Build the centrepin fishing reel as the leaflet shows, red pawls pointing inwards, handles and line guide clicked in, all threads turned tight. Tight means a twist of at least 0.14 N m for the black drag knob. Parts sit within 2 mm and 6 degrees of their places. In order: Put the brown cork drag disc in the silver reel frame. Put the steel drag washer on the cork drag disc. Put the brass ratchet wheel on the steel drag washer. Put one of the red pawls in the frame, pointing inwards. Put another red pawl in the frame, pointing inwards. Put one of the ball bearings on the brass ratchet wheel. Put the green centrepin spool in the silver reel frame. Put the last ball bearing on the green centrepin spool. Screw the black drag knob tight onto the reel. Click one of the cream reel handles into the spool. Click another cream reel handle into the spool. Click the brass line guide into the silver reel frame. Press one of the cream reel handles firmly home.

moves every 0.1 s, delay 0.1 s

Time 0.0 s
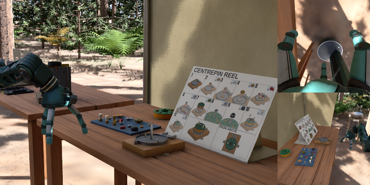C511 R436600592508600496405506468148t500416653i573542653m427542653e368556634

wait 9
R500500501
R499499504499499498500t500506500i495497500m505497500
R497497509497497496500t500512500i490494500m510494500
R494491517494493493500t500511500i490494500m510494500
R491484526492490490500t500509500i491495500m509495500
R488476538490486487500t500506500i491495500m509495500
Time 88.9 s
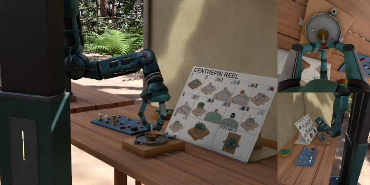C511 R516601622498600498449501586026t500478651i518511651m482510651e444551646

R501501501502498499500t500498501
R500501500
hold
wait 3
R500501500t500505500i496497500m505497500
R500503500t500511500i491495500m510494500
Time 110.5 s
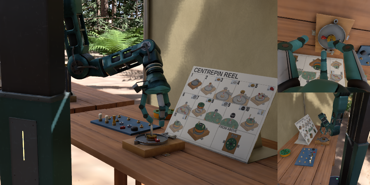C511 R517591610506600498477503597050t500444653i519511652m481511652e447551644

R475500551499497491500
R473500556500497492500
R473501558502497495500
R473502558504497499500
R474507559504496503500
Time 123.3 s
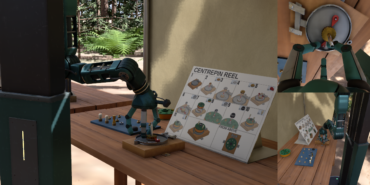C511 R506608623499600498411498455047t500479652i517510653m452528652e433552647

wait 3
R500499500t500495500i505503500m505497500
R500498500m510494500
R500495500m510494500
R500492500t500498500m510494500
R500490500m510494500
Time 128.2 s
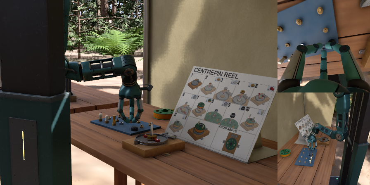C511 R495606672506600502491502400011t500488651i511507652m486508652e424551646

R519464445501520493500
R521470440500521496500
R522478438499522499500
R523487439499522503500
R522494442500521507500
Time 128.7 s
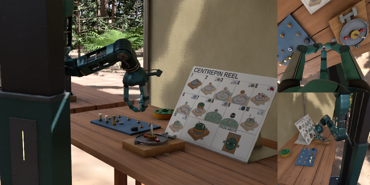C511 R504589643516599500457507410011t500487651i511507652m486508652e428551649

R519497448501518508500
R516499457501515508500
R511500469501511507500
R508500479500508505500
R504500489
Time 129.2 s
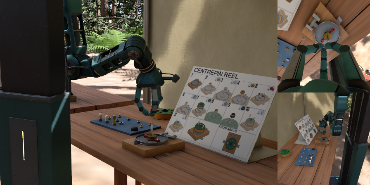C511 R512588618502600500431502427011t500487651i511507652m486508652e446550639

R501500496500502501500i483492490
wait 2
Ri483492490
Ri483492490m519489488
Ri483492490
Ri483492490
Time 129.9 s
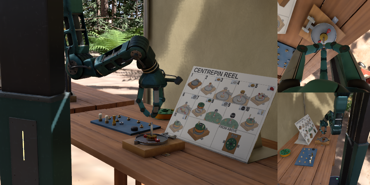C511 R513588615500600500428500430011t500487651i511507652m487508652e448550637

Ri483492490
Ri483492490
R500501500i483492490
R501506501i483492490
R501513501i483492490
R500517501i483492490
R500519501i483492490
R500523500i483492490
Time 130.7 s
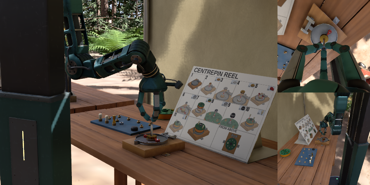C511 R513592615500600500428500430011t500487651i511507652m487508652e447550638

R500526500i483492490
R500523500i483492490
R500516500i483493490
R500508500i483493490
Ri483493490
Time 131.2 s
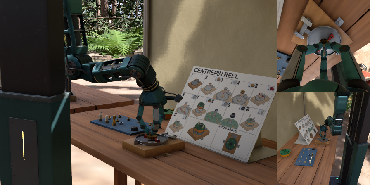C511 R514604615500600500428500430011t500487651i511507652m487508652e446550639

R500500500i483493490
Rt499512494i483493490
Rt499512494i483493490
Rt499512494i483493490
Rt500509496i487495493m514491492
R500499500t500503499i495498498m505497498
R500497501t500499500i501500500m499500500
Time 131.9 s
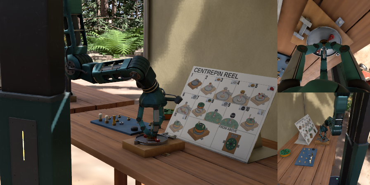C511 R513605615500600500428500430012t500487652i512507652m486508652e446550639

R500491504499499498500
R500484509498498495500t500498499i501501499m499501499
R501475518498497491500t500497499i501501499m498501499
R502467528498495487500t500493500i505503500m495503500
R503463540498492482500t500488501i510506500m490506501
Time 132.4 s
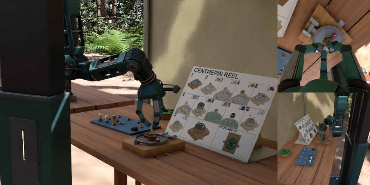C511 R514596620510600498431505428018t500484651i515509652m484509652e442551642

R505462548498490479500t500484502i514508501m487508501
R506467556499489479500t500482501i516509500m484509500
R507474561501488482500t500481500i516509500m484510500
R508483563503487486500t500481500i516509500m483510500
R510490564505486490500t500482500i517510500m483510500
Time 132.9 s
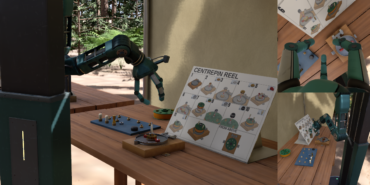C511 R518579649543590500451523416065t500459653i535520652m465520652e426551650

R510496564505486495500t500482500i517510500m483510500
R511500565504486499500t500482500i517510500m484509500
R511501565503487501500t500482500i516509500m484509500
R511501565502487503500
R511505565499487506500
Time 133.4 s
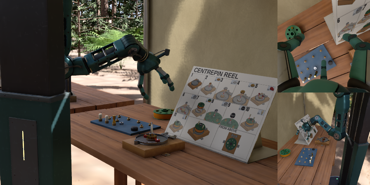C511 R524577683545588517474531409122t500431653i559534653m440535653e430551646

R511511566496486509500
R512519565493487514500
R512526563490488517500
R511531553489490516500
R509535544490492515500
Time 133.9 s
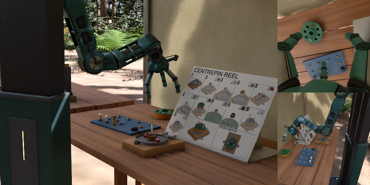C511 R530586716521597513490516402129t500427653i563536653m436537653e456548658

R506536534491493513500
R505535527492495511500
R503529517494497507500
R502521509497498504500
R501514503
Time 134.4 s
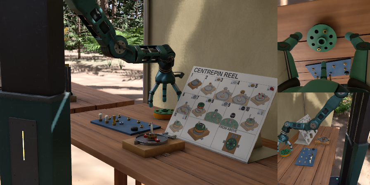C511 R532604731501600500498500400129t500427653i563536653m436537653e477535676

hold
R500502499
hold
R500500500
hold
hold
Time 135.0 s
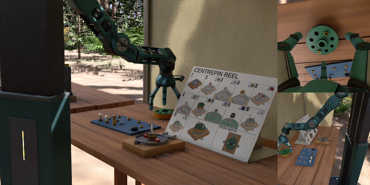C511 R532607731500600500499500400129t500427653i563536653m436537653e479532677

hold
hold
R500505502t500505500i498499500m502499500
R500511504t500506500i496498500m503498500
R500514504
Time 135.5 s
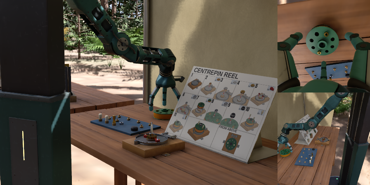C511 R532608731500600500499500400127t500429653i562536653m437536653e479532678

R499514503i496498500m503498500
R500512502i496498500m503498500
R500511501t500501500i496498500m503498500
R500508500t500502500i496498500m503498500
R499505500t500503500i496498500m504498500
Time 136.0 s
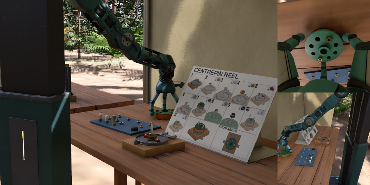C511 R532615733500600500499500400116t500433653i556532653m442534653e483527681

R500502500i496498500
Rt500503500i496498500m504498500
Rt500503500i496498500m504498500
Rt500503500i496498500m504498500
Rt500503500i496498500m504498500
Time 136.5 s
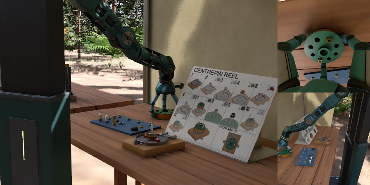C511 R532616733500600500499500400104t500438653i550529653m447530653e484526682

Rt500503500i496498500m504498500
Rt500503500i496498500m504498500
Rt500504500i496498500m504498500
R500498499t500499500i499500500m501500500
R500494498501501499500t500503500i495497500m505497500
R499489494503502497500t500508500i489494499m510494499
R497485488504503495500t500512500i486492499m514492499
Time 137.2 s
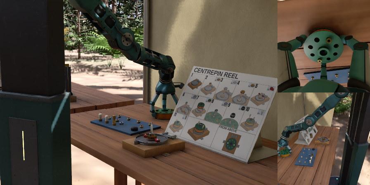C511 R532615732500600500498501400098t500440653i547527653m451528653e482528680

R496481483505504494500
R497477478507506492500
R496474474508507490500
R494471466509509489500
R493468455511512486500
